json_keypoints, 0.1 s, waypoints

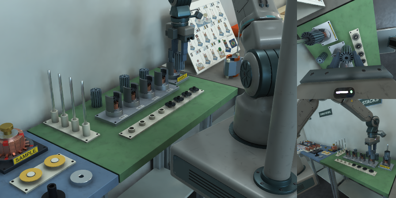R 586 -225 925, -1 -1 -100, -100 6 1, 39. Camera -406 765 1407, 69 -58 -43, -65 -76 -1
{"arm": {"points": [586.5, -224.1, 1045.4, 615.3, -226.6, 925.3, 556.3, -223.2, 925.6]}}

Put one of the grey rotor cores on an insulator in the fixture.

{"arm": {"points": [623.6, -190.4, 1055.7, 647.6, -192.6, 935.6, 598.7, -189.4, 935.7]}}
